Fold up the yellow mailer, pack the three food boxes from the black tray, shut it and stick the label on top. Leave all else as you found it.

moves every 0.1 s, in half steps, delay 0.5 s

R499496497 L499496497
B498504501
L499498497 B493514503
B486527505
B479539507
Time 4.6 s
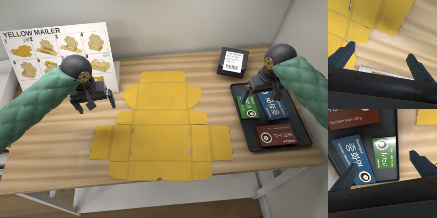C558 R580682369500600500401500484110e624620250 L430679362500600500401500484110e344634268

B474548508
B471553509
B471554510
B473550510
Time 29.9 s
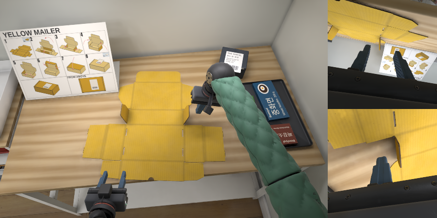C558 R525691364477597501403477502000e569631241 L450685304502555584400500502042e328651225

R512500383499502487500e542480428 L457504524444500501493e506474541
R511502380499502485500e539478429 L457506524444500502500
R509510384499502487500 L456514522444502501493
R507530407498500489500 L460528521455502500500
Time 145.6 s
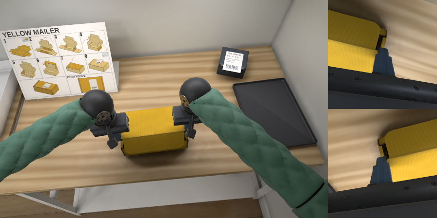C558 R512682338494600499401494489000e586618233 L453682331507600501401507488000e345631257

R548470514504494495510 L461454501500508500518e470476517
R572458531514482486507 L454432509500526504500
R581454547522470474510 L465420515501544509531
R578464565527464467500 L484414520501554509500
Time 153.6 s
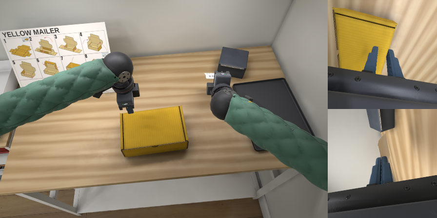C558 R540665381506550586497586450000e601594234 L462674358500600500488500599020e361601282

R393502439e470560506
R391504444e461574507
R392510445e455578507 L505496498
R411526446 L530498499
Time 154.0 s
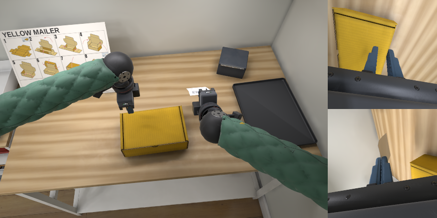C558 R523664364493550586504586450000e605590228 L462674358500600500488500599020e361601282

R430548442 L560504499e583490507
R463566446 L588518494
R486570452 L593530492
R499566461 L576546486
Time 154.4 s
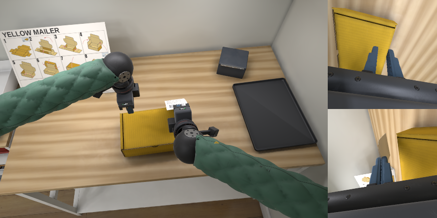C558 R502665351490550586506586450000e601599228 L462674358500600500488500599020e361601282

R501556468 L551550485
R498530482 L521548489
L505540493
L497530497
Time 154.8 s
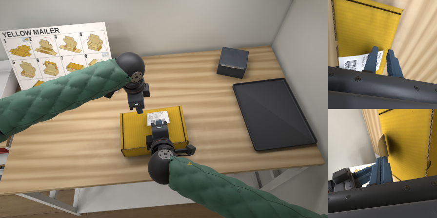C558 R487674340490550586506586450000e594612225 L473676358500600500488500599020e372600282

L499522497
L500516496
L500516496
hold
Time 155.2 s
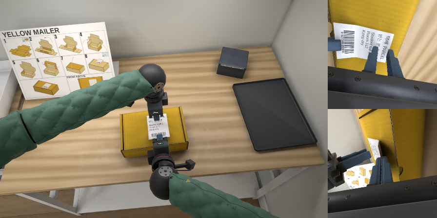C558 R487686335490550586506586450000e591618220 L485686356500600500488500599020e386604279

hold
R500498500500500500500
hold
hold
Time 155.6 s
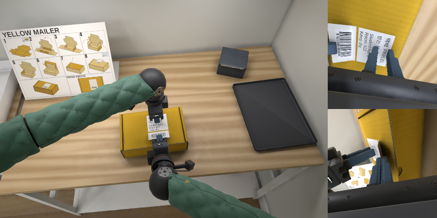C558 R487686335490550586506586450000e591618220 L484689356500600501488499599020e388605278

hold
R500496500500500500510
hold
hold
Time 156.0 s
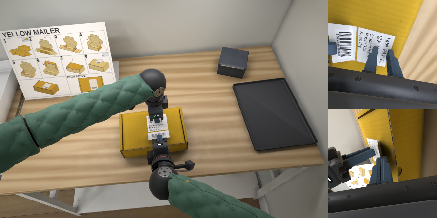C558 R487686335490551586506586450000e591618220 L484689356500600501488499599020e388605278

hold
R500496489
R504490467502498501500
R510480438502498501517
R521468420
